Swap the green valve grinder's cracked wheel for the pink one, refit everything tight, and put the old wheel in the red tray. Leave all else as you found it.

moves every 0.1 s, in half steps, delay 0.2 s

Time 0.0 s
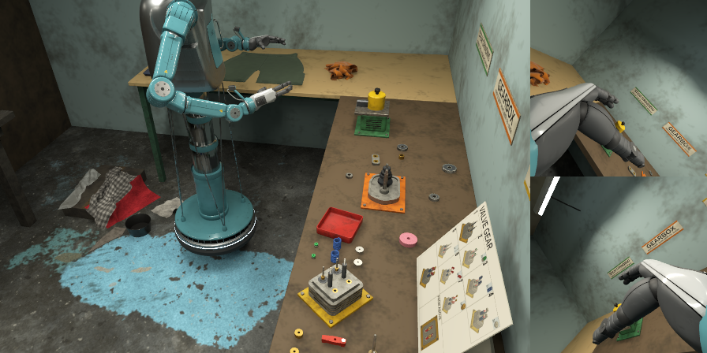C535 R499685668546502589585470457096t515488623i521606624m504606625e393666624 L498677772557498418418502443096t515512623i521394624m504394625e383684818

hold
Lm500502500
Li498500500m500519499
Li496500500m500544485
Li495500500m501555462
Lm502541456
Li498500500m502517469
Lm501504487
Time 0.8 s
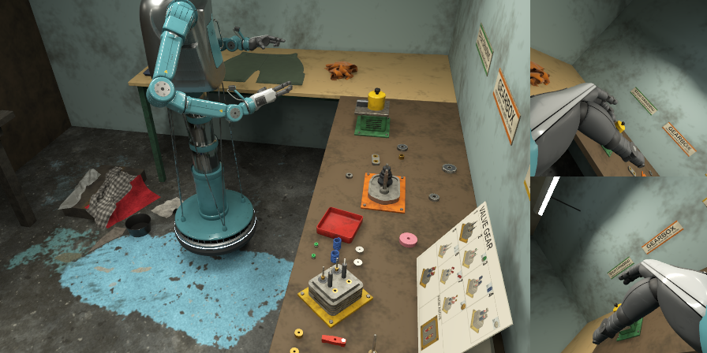C535 R499685668546502589585470457096t515488623i521606624m504606625e393666624 L498677772557498418418502443076t515512623i517395624m505448599e383684818

Lm500501494
Lm500500496
Rm500498500 Lm500500497
Ri498500500m500481499
Ri496500500m500456485
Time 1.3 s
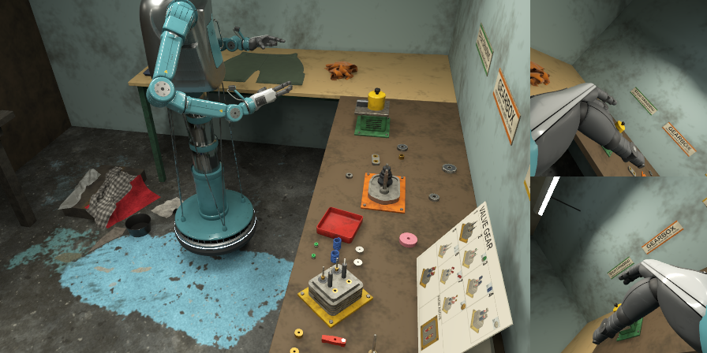C535 R499685668546502589585470457096t515488623i521606624m504606625e393666624 L498677772557498418418502443072t515512623i516395624m506456575e383684818

Ri495500500m501445462
Rm502459456
Ri498500500m502483469
Rm501496487
Rm500499494
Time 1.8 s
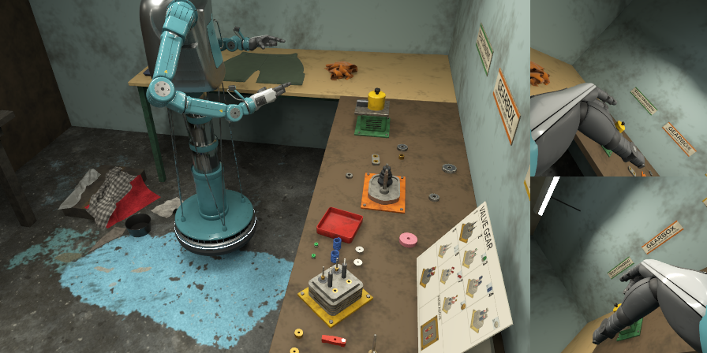C535 R499685668546502589585470457072t515488623i516604624m505545585e393666624 L498677772557498418418502443072t515512623i516395624m506456575e383684818

Rm500500495
B503499500
B509496499
B518492498
B528488497
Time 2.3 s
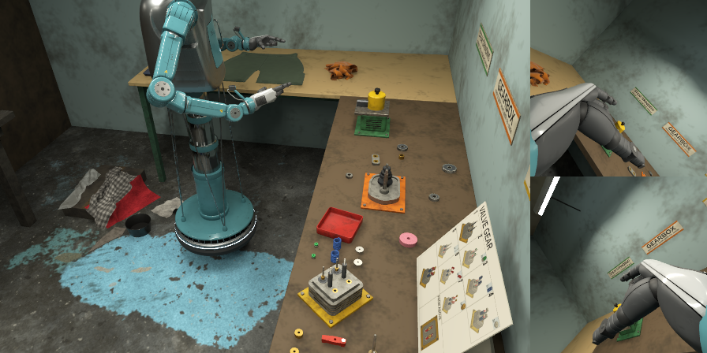C535 R500685667546502589585470457072t515488623i516605624m506544574e394666624 L499677772557498418418502443072t515512623i516395624m506456575e383684818

B537485497
B544481496
B549478495
B554476495
B559475494
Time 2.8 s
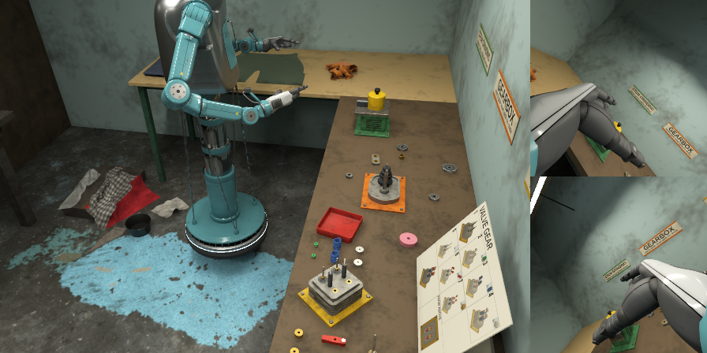C535 R518685658547503588585470456072t515488623i516605624m506544574e409666617 L518677763556498417417502444072t515512623i516395624m506456575e400684811

B561474494
B562474494
B562474494
B560474494
B556475495
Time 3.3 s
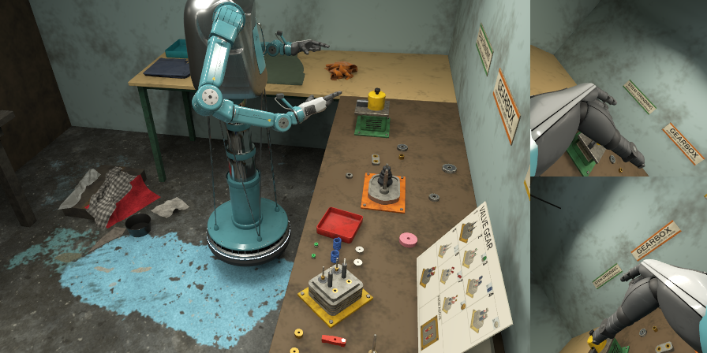C535 R549685641549503587584470454072t515488623i516605624m506544574e438666603 L552677746554498416416502446072t515512623i516395624m506456575e434684797

B552477495
B547480495
B540483496
B532487497
B523490498
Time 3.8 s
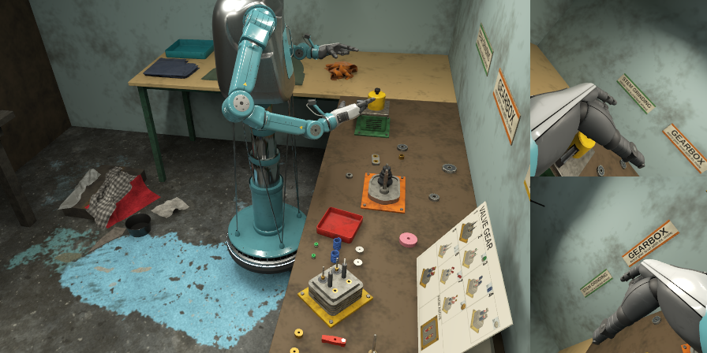C535 R576685625550502586583470453072t515488623i516605624m506544574e465666588 L581677729552498415415502448072t515512623i516395624m506456575e465684783

B514494499
B506497499
hold
hold
hold
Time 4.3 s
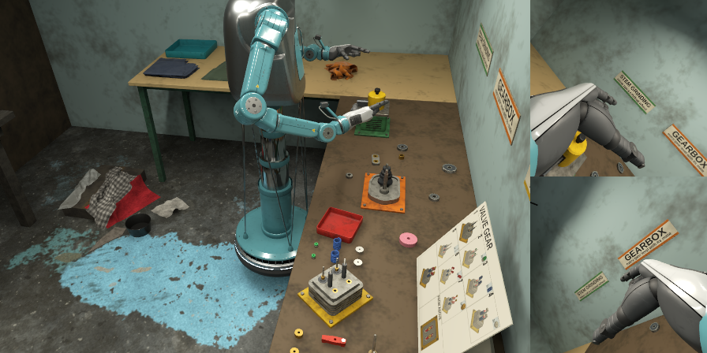C535 R584685620551502586582470452072t515488623i516605624m506544574e476666583 L590677724552498414414502448072t515512623i516395624m506456575e477684777

hold
hold
hold
hold
R518508480495508506500t500505501i500495501 L512498479503504505500t500495501i500505501
R537518458489516512500t500510501i500490501 L529496454505510511500t500489501i500511501
